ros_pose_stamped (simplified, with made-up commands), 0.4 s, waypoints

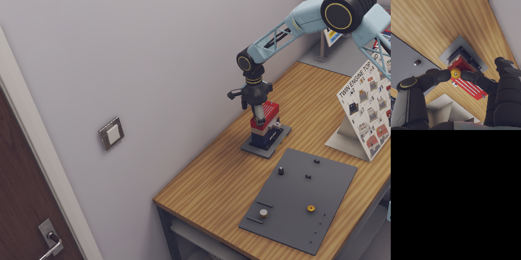R 794 19 157, 0 -1 -100, 77 -64 0, 19, tips 0 -22 158, 30 96 176, 0 20 160, -30 95 176. Camera -174 1180 1424, 58 -50 -65, -73 -66 -14
pose: {position: {x: 0.7938, y: 0.0189, z: 0.1573}, orientation: {x: 0.906, y: 0.424, z: -0.003, w: 0.002}}
gripper: {position: 0.0191}
thumb: {thumb_x: 0.0000, thumb_y: -0.0222, thumb_z: 0.1576}
index: {index_x: 0.0303, index_y: 0.0957, index_z: 0.1762}
middle: {middle_x: 0.0000, middle_y: 0.0202, middle_z: 0.1603}
ring: {ring_x: -0.0303, ring_y: 0.0948, ring_z: 0.1760}

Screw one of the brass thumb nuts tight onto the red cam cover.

pose: {position: {x: 0.7940, y: 0.0189, z: 0.1566}, orientation: {x: 0.906, y: 0.424, z: -0.003, w: 0.002}}
gripper: {position: 0.0352}
thumb: {thumb_x: 0.0000, thumb_y: -0.0301, thumb_z: 0.1574}
index: {index_x: 0.0303, index_y: 0.1129, index_z: 0.1661}
middle: {middle_x: 0.0000, middle_y: 0.0284, middle_z: 0.1602}
ring: {ring_x: -0.0303, ring_y: 0.1121, ring_z: 0.1669}
